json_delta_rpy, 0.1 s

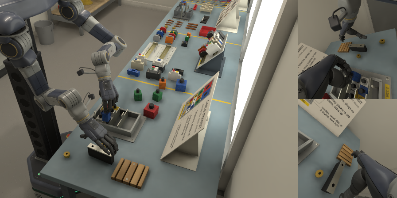R 480 -314 98, -1 -9 -100, 100 -10 0, 96, tips 15 -36 106, 21 130 107, 4 130 108, -12 131 105, -31 124 85. L 422 -121 125, 0 -3 -100, -68 73 -2, 6, tips 15 -36 124, 23 -58 125, 7 -56 125, -10 -43 57, -22 -41 52. Base. Camera 877 -953 960, -22 74 -63, 95 32 5

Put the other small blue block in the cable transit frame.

{"left": {"position": {"x": -0.4, "y": 2.0, "z": -3.0}, "grip": 0.00}}
